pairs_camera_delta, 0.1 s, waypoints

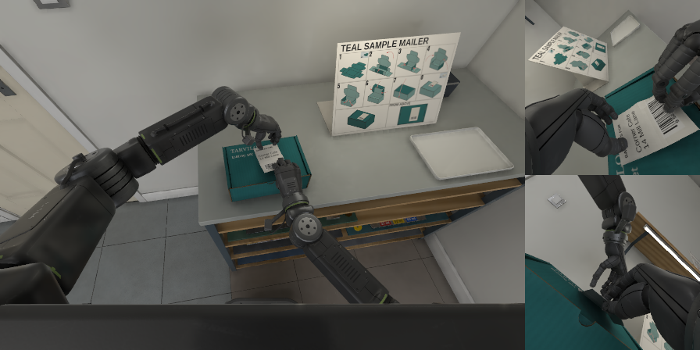R 39 -18 652, -19 -35 92, -14 -91 -38, 0, tips 13 35 104, 18 44 105, 3 45 104, -11 40 102, -23 42 91. L 15 -92 688, -1 54 84, -87 41 -27, 30, tips 12 -18 105, 18 -61 105, 4 -61 105, -10 -61 103, -23 -63 92. Base. Head 0 57. Camera 647, 0 -54 -84

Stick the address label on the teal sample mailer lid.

R: position x=+0 y=+2 z=+3 rotation rx=-2.1 ry=+0.8 rz=-0.5 thumb thumb_x=-1 thumb_y=+12 thumb_z=-5 index index_x=-1 index_y=-9 index_z=-4 middle middle_x=+1 middle_y=-4 middle_z=-2 ring ring_x=+1 ring_y=-2 ring_z=-1 | L: position x=+6 y=+3 z=+5 rotation rx=+0.1 ry=+0.0 rz=+0.0 thumb thumb_x=+0 thumb_y=+1 thumb_z=+0 index index_x=+0 index_y=+0 index_z=+0 middle middle_x=+0 middle_y=-1 middle_z=+0 ring ring_x=+0 ring_y=+0 ring_z=+0 little little_x=+0 little_y=+0 little_z=+0 | base forward=+0 left=+0 turn_left=+0.0 | head pan=+0.7 tilt=-0.2
